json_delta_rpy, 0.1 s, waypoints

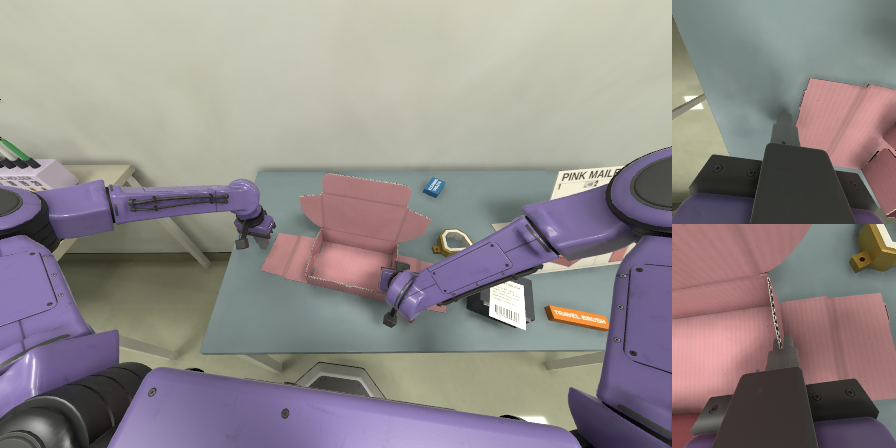R 427 -122 21, 61 -4 -79, -6 -100 0, 2. L 479 279 23, 0 0 -100, -11 -99 0, 0. Base. Camera 123 9 615, 61 7 -79, 12 -99 0

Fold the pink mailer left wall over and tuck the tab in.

{"right": {"position": {"x": 0.3, "y": -0.5, "z": -5.9}, "rotation": {"roll": 0.2, "pitch": 1.2, "yaw": -0.1}, "grip": 0.00}, "left": {"position": {"x": 2.0, "y": -12.7, "z": -12.9}, "rotation": {"roll": 0.0, "pitch": 0.1, "yaw": -0.7}}}
